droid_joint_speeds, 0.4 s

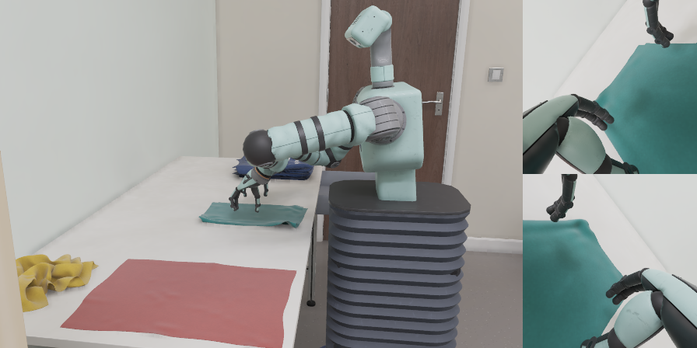R joints 27 37 -34 122 51 -102 75, 445 -147 853, 0 0 -100, 99 17 0, 59, tips 13 3 104, 18 75 105, 3 75 105. L joints 79 36 -90 113 59 -88 121, 446 17 853, 0 0 -100, -98 18 0, 58, tips 13 -4 104, 18 -75 105, 3 -75 105. Torso joints 255. Base. Camera 167 1491 1359, 15 -96 -25, -99 -15 0

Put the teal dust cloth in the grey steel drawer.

[-0.01, -0.01, -0.01, -0.02, -0.03, 0.03, -0.01, 0.27, 0.000, 0.000, 0.000, 0.000, 0.000, 0.000, 0.000, 0.000, 0.000, -0.01, -0.01, -0.01, -0.02, -0.02, 0.01, -0.01, 0.27, 0.000, 0.000, 0.000, 0.000, 0.000, 0.000, 0.000, 0.000, 0.000, 0.000, 0.000, 0.000, 0.000]
